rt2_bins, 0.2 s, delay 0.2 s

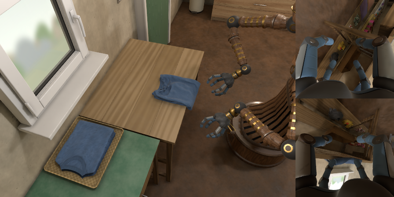R 539 68 721, 73 38 -56, -16 90 40, 110, tips 0 -66 178, 64 0 179, 0 64 179, -64 0 179. L 512 452 673, 61 43 -67, -16 89 42, 100, tips 0 60 179, 60 0 179, 0 -60 179, -60 0 179. Base. Camera 581 1395 2135, 24 -59 -77, -95 -31 -6

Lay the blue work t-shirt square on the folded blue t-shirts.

0 135 129 133 116 106 140 128 128 127 129 130 128 129 128 130 129 126 128 129 137 117 135 119 105 140 123 128 128 128 128 128 128 128 128 128 128 128 128 128 128 128
